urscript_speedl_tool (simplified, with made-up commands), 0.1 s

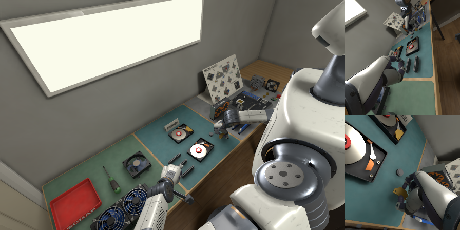R 280 805 700, 33 94 -5, -52 23 82, 12, tips 18 27 108, 18 64 109, 6 44 65, -10 42 58, -21 41 53. L -20 743 386, 0 97 26, -33 24 -91, 0, tips 33 -78 95, 29 -110 121, 5 -41 64, -10 -38 59, -22 -37 55. Base. Camera 837, -3 66 75, 100 4 0

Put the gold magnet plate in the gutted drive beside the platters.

right: speedl(in_tool([0.059, 0.008, -0.024, -0.27, 0.07, -1.09]), a=5)
right: rq_move(255)
right: set_thumb([-0.001, 0.020, -0.008])
right: set_index([0.003, -0.010, -0.001])
right: set_middle([0.000, -0.002, -0.016])
right: set_ring([0.002, 0.008, -0.017])
right: set_little([0.000, 0.000, 0.000])
left: speedl(in_tool([0.000, 0.000, 0.000, 0.00, 0.00, 0.00]), a=5)
left: rq_move(255)
left: set_thumb([0.000, 0.000, 0.000])
left: set_index([0.000, 0.000, 0.000])
left: set_middle([0.000, 0.000, 0.000])
left: set_ring([0.000, 0.000, 0.000])
left: set_little([0.000, 0.000, 0.000])
set_base([0.000, 0.000, 0.00])
